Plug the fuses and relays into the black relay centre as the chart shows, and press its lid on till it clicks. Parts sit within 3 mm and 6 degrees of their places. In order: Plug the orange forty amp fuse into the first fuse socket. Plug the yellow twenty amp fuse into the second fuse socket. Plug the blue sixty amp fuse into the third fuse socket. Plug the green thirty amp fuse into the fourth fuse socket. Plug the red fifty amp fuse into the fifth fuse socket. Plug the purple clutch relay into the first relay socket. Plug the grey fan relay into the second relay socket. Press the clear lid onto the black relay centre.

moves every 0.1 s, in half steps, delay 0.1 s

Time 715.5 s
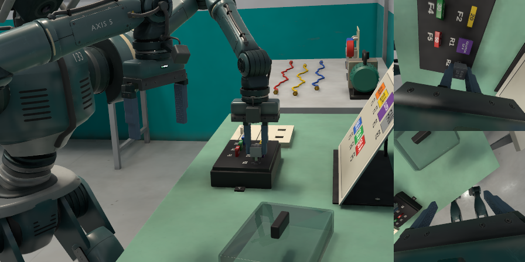C515 R477564481501600500436500423110e416524438 L528602557501600500597499475027e501505613

L500512500
L500512500
L500512500
L501512502
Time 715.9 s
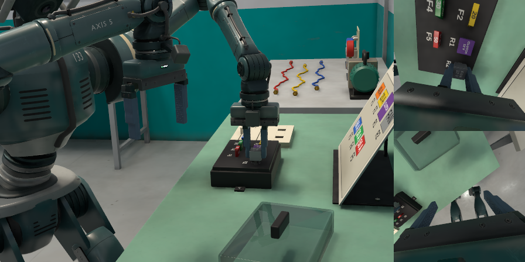C515 R477564481501600500436500423110e416524438 L527605556501600500597499475027e502506612

L501516502
L501520502
L501524502
L501526502
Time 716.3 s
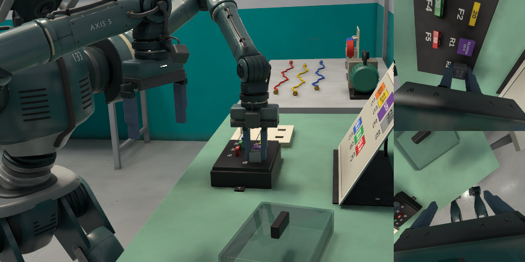C515 R476563481501600500436501423110e416524438 L527605556501600500597499475027e502506611

L501530502
R504502499 L501534502
L501538502
L501542502
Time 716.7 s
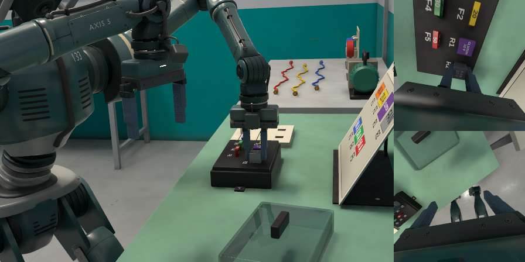C515 R476563481501600500436501423110e416524438 L527606556501600500597499475027e503506611

L504500499
L503496501
hold
hold
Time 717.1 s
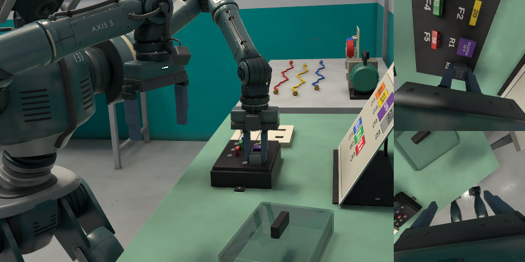C515 R477564481500600500436500423110e416525438 L527607556500600500597500475027e503507611

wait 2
L500500500500500500500
hold
R500502500
hold
R500500500500500500460 L500500500500500500511
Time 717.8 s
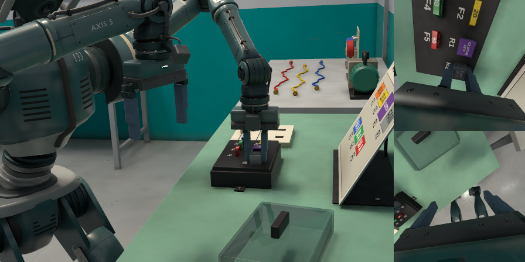C515 R477564481501600500436500423110e416524438 L527607556500600500597500475027e503507611

R500500500500500500460
R500500500500500500460
R500500500500500500460
R500500500500500500460
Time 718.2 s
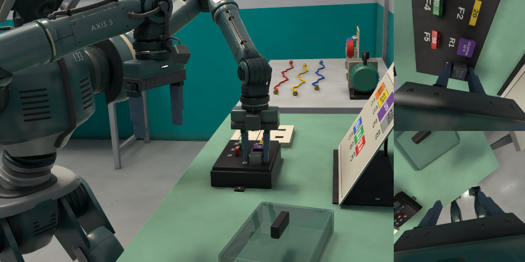C515 R477564481501600500436500423081e416524438 L527607556500600500597500475038e503507611

R500500500500500500465
hold
hold
hold
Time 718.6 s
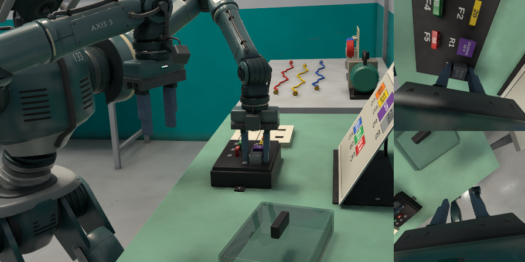C515 R477564481501600500436500423045e416524438 L527607556500600500597500475038e503507611

hold
R500500500500504500500 L500492500500500500506
R500500500500518500500 L500464500
R500500500500532500500 L501430502
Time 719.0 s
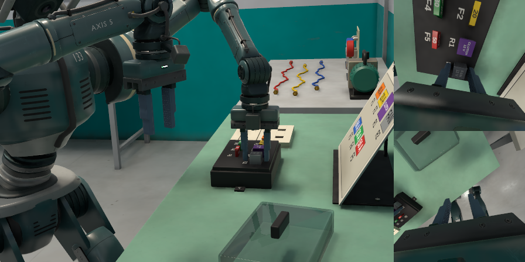C515 R477564481501600500432500427042e416524438 L527604556500600500597500475044e502506612

R500500500500540500500 L503404501
R500500500500540500500 L501398509
R500500500500540500500 L499418542
R500500500500540500500 L496448577500500500500
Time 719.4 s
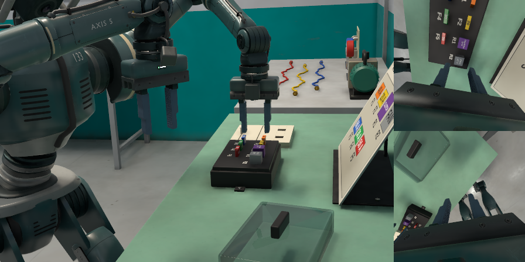C515 R477564481501600500416501446042e416523439 L528586558501600500597499475044e496502617

R499500503500540500500 L494476603e439518584
R499500503500540500500 L494494610e434516573
R500500500500542500500 L495502614e428510562
R501500497500540500500 L495504614e427502549
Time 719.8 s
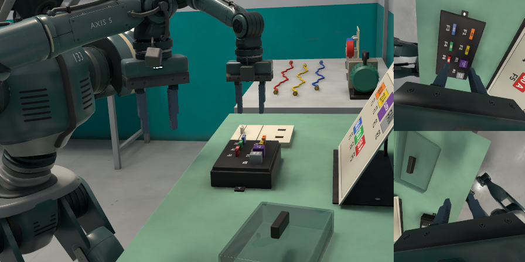C515 R477564481500600500403501476042e415522439 L526581582501600499597499475044e479505637

R500500500500540500500 L496502613
R500500500498540501500 L496502606
R500500500498540501500e499486506 L496502592
R500500500500540500500 L497502574
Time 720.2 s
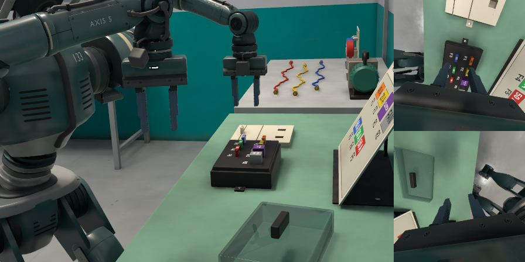C515 R477564481500600500400500501042e415521439 L526582601501600499597499476044e469505642

R500500500499540498500 L498500552
R500500500499536498500 L498500530
R500500500500524500500 L500500514
hold
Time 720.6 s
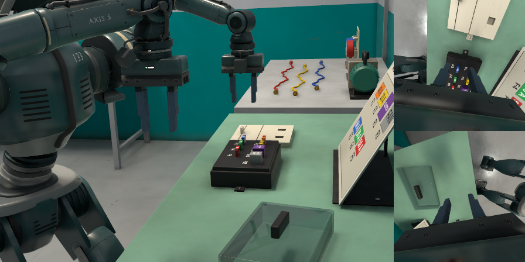C515 R477564481501600499404501528042e415519440 L525582611500600500597499476044e462505645

hold
hold
L500500500500502500500 B500502502
B499506507
B498512515
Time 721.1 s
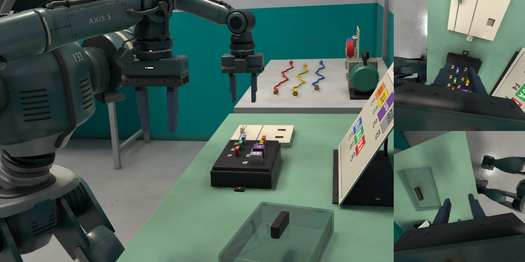C515 R477564481500600500404501530042e415519440 L525581611501600500597499475044e462505645

B496519522
B495525529
B494529534
B494532538
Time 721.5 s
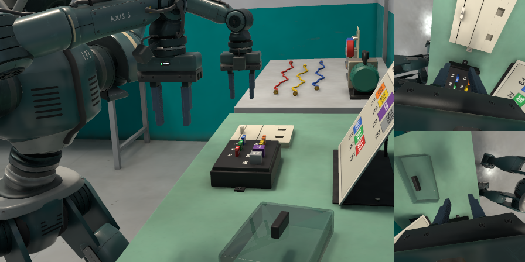C515 R484564492500600500403501524042e424519447 L525581625501600500598499481044e460505655

B493535541
B492536543
B492536543
B493535542
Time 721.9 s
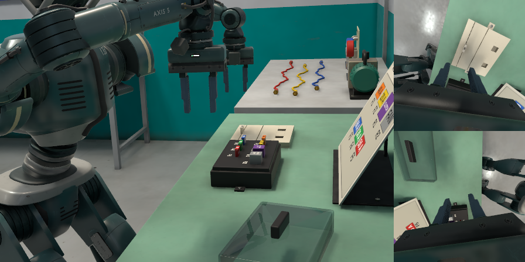C515 R497564516500600500401500512042e443519464 L522582652501600500600499492044e453505674

B493533539
B494530536
B495525531
B496520525
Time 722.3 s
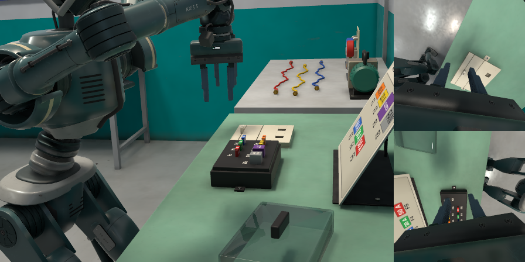C515 R507564543500600499400500500042e461519486 L514582681501600500600499505044e443505696

B497515517
B498508509
hold
hold
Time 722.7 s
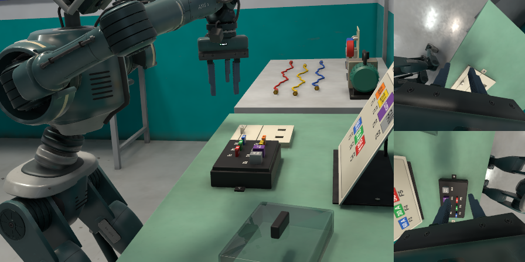C515 R510564553500600499400500495042e465519492 L511582691501600500600499509044e440505701

hold
hold
hold
hold
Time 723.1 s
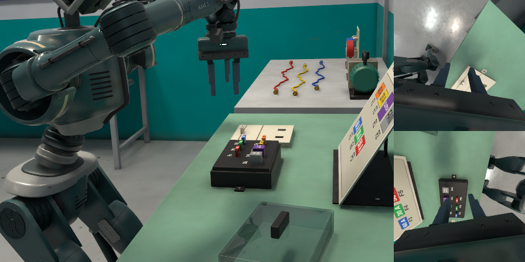C515 R510564552501600500400501495042e465519492 L511582690501600500600499509044e440505701

R504508476500504500500
R511514452500508500500
R516524424500512500500
R518528407500516500500
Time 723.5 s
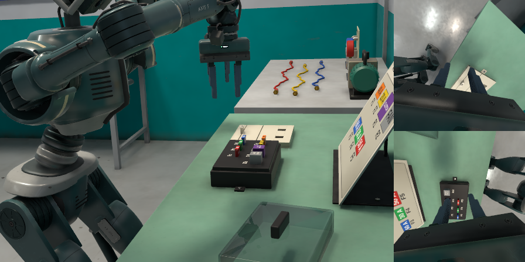C515 R511565547500600500400500498042e464520489 L511582691500600500600500509044e440505701

R520532396500518500500
R521534392500518500500
R523534393500518500500e469520458
R523534393500518500500
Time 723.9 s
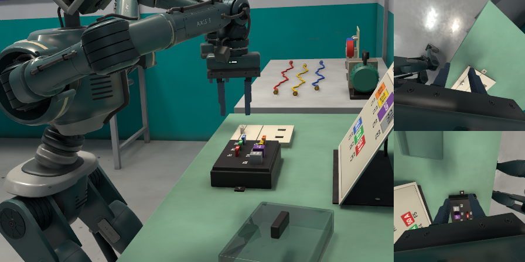C515 R515572524500600500401500512042e456527476 L511582690501600500600499509044e440505701

R522530396500518500500
R521532394500518500500
R523532391500518500500
R523534391498518500500
